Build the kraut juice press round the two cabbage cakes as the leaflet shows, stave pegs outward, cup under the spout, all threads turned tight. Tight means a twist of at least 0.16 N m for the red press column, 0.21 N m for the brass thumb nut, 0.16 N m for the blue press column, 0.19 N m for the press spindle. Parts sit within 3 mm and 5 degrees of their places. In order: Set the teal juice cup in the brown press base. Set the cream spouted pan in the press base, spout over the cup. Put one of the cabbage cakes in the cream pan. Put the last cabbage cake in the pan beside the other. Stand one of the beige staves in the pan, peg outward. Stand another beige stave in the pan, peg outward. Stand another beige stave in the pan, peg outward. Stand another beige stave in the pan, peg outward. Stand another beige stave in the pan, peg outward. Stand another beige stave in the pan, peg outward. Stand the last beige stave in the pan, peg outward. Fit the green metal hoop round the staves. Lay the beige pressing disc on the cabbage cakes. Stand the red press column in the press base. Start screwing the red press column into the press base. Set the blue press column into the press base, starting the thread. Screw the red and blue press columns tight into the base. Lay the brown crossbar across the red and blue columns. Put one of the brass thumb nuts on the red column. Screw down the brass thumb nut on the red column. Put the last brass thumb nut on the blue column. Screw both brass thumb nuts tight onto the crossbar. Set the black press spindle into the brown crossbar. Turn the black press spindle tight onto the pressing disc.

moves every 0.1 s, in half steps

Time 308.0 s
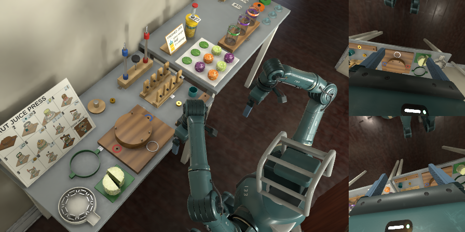C555 R609745437500600500435500424110e674725449 L541757399500600499435500424110e550722327

hold
R500496500 L500496500
R500488500e500488500 L500488500e500488500
R500478500e500476500 L500478500e500476500
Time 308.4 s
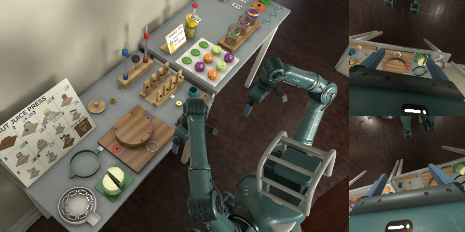C555 R609744437500600500435500424110e674724449 L541756399500600499435500424110e550721327

R500468500e501464502 L500468500e499464498
R500458500e500458500 L500458500e500458500
R500448500e496454498 L500448500e501456502
R500448500e496456498 L500446500e503456503
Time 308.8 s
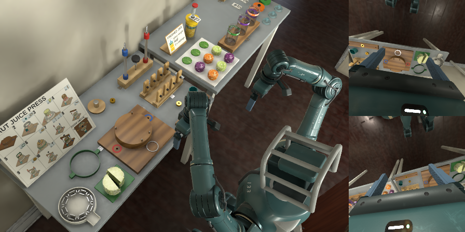C555 R609735437500600500435500424110e674716448 L541747399500600499435500424110e550713327

R500452500e499456498 L500452500e501458502
R500458500e500458500 L500458500e500458500
R500458500e500458500 L500460500e500458500
R500458500e500458500 L500458500e500458500
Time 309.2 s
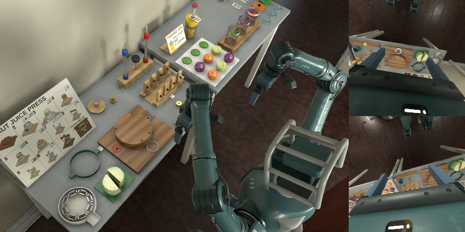C555 R609725437500600500435500424110e674707448 L541737399500600499435500424110e550704328

R500460500e500458500 L500460500e500458500
R500458500e500458500 L500458500e500458500
R500456500e500458500 L500456500e500458500
R500456500e500456500 L500456500e500458500
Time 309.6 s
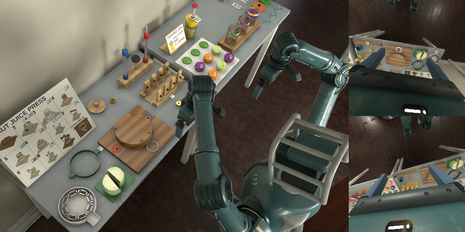C555 R608716437500600500435500424110e674698448 L541728399500600499435500424110e550695328

R500458500e500458500 L500458500e500458500
R500460500e501458502 L500460500e500458500
R500458500e500458500 L500458500e500458500
R500458500e500458500 L500458500e500458500
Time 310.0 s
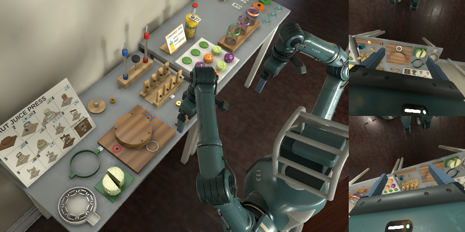C555 R608707437500600500435500424110e674688448 L541719399500600499435500424110e550686328

R500460500e501460502 L500460500e500458500
R500462500e501460502 L500462500e500458500
R500462500e501460502 L500462500e499458498
R500468500e504460502 L500468500e497458497
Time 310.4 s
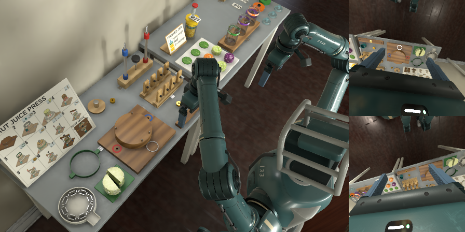C555 R609698437500600500435500424110e674680448 L541710399500600499435500424110e550677328

R500478500e505468503 L500478500e497468497
R500490500 L500490500
hold
R500498500 L500498500
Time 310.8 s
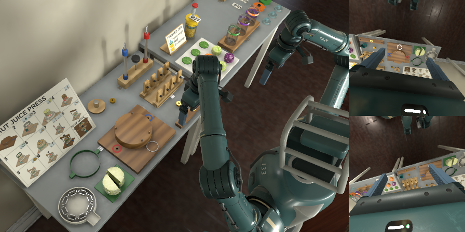C555 R609696437500600500434500424110e675676449 L541708399500600499435500424110e550673327

hold
hold
hold
B504500501
B513500502
